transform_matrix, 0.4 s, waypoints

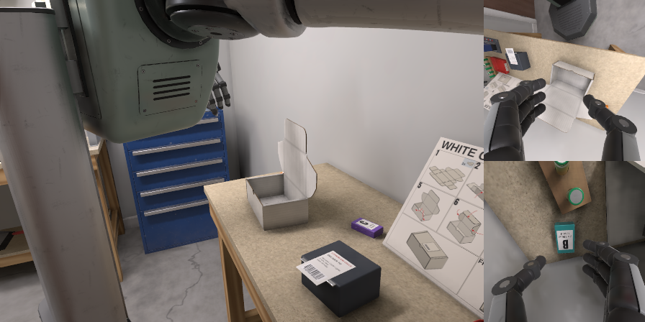R 463 -734 948, 15 -10 -98, 57 82 0, 59, tips 0 -39 145, 23 37 147, 0 37 147, -23 37 147. L 387 250 1206, 4 -40 -91, 32 87 -37, 60, tips 0 39 145, 23 -37 147, 0 -38 147, -23 -38 147. Base. Camera -173 -557 1367, 59 74 -33, 77 -64 -7
right matrix: -0.809 0.569 0.149 0.463 0.561 0.822 -0.098 -0.734 -0.178 0.004 -0.984 0.948; gripper: 0.059; thumb: 0.000 -0.039 0.145; index: 0.023 0.037 0.147; middle: 0.000 0.037 0.147; ring: -0.023 0.037 0.147
left matrix: -0.946 0.322 0.045 0.387 0.278 0.872 -0.403 0.250 -0.169 -0.368 -0.914 1.206; gripper: 0.060; thumb: 0.000 0.039 0.145; index: 0.023 -0.037 0.147; middle: 0.000 -0.038 0.147; ring: -0.023 -0.038 0.147
base: 0.000 0.000 0.000

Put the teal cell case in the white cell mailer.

right matrix: -0.799 0.583 0.146 0.463 0.575 0.812 -0.099 -0.729 -0.176 0.004 -0.984 0.891; gripper: 0.058; ring: -0.023 0.036 0.147
left matrix: -0.945 0.324 0.041 0.387 0.282 0.872 -0.400 0.250 -0.166 -0.366 -0.916 1.206; thumb: 0.000 0.040 0.145; index: 0.023 -0.038 0.147
